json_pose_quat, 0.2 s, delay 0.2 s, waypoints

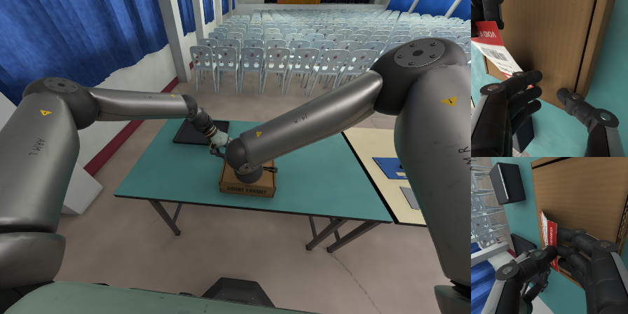R 566 -1 152, 71 -1 -70, -70 1 -71, 0, tips 0 1 140, 23 18 147, 0 12 147, -23 18 146. L 641 80 110, 0 -53 -85, 2 85 -53, 19, tips 0 19 144, 23 -18 147, 0 -18 147, -23 -18 147. Base. Head 6 46. Camera 135 9 631, 69 7 -72, 10 -99 0
{"right": {"position": [0.566, -0.001, 0.152], "rotation": [0.270, -0.648, 0.656, -0.276], "gripper": 0.000, "thumb": [0.000, 0.001, 0.140], "index": [0.023, 0.018, 0.147], "middle": [0.000, 0.012, 0.147], "ring": [-0.023, 0.018, 0.146]}, "left": {"position": [0.641, 0.080, 0.110], "rotation": [0.001, 0.012, 0.961, -0.275], "gripper": 0.019, "thumb": [0.000, 0.019, 0.144], "index": [0.023, -0.018, 0.147], "middle": [0.000, -0.018, 0.147], "ring": [-0.023, -0.018, 0.147]}, "base": [0.000, 0.000, 0.000], "head": [0.100, 0.796]}

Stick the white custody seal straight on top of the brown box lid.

{"right": {"position": [0.552, 0.000, 0.119], "rotation": [0.269, -0.649, 0.656, -0.275], "thumb": [0.000, 0.010, 0.135], "middle": [0.000, -0.007, 0.137]}, "left": {"position": [0.639, 0.081, 0.105], "rotation": [-0.002, 0.010, 0.962, -0.274], "gripper": 0.029, "thumb": [0.000, 0.029, 0.147]}, "base": [0.000, 0.000, -0.001], "head": [0.098, 0.797]}
